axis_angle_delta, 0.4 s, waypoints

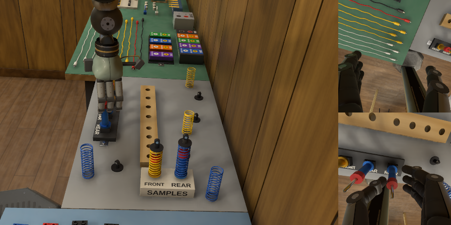R 409 -185 929, -1 -4 -100, 3 -100 4, 32, tips 0 -26 145, 23 23 146, 0 24 146, -23 24 146. L 445 276 1079, 0 0 -100, 0 -100 0, 126, tips 0 76 145, 23 -74 147, 0 -74 147, -23 -74 147. Base. Camera 312 -1001 1451, 27 79 -55, 96 -27 8

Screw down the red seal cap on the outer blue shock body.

right position: -0.7 0.5 0.0; rotation: 0.01 -0.01 1.00 50.4; gripper: 3.2; thumb: 0.0 0.1 0.0; index: 0.0 0.0 0.0; middle: 0.0 -0.1 0.0; ring: 0.0 0.0 0.0
left position: -0.1 0.0 0.1; rotation: 0.19 -0.98 -0.02 0.1
base: 0.0 0.0 0.0
